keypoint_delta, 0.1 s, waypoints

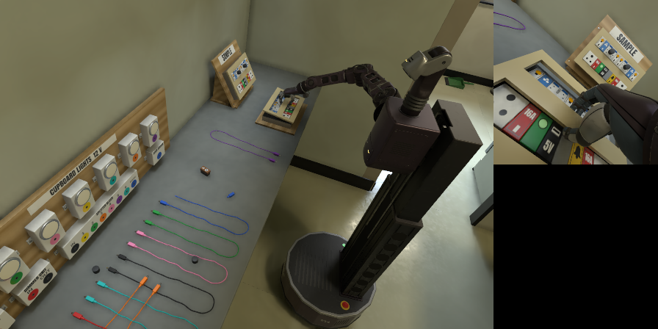R 313 953 1486, -13 99 2, -93 -13 35, 25, tips 13 21 104, 20 59 106, 6 59 105, -9 36 47, -18 35 43. Base. Camera 1026, 7 70 71, 99 -10 0

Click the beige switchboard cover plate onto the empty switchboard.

R498502500490498504516502494t502517495i499492498m499493497r500500500l500500500 B500501500
